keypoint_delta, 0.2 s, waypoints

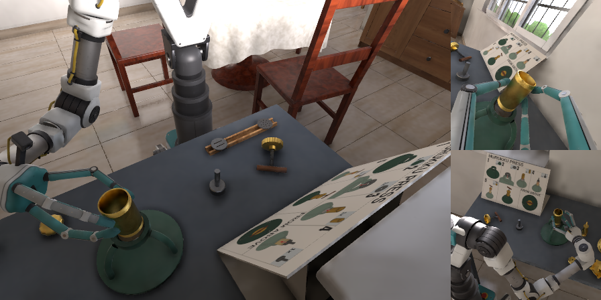R -178 389 199, 95 15 -26, -25 -9 -96, 43, tips 0 -46 200, 9 12 200, -20 9 203. Camera 560, 1 74 67, 100 -2 0

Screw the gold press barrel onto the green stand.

R501495504493507477499507507t500519498i503492500m506486497
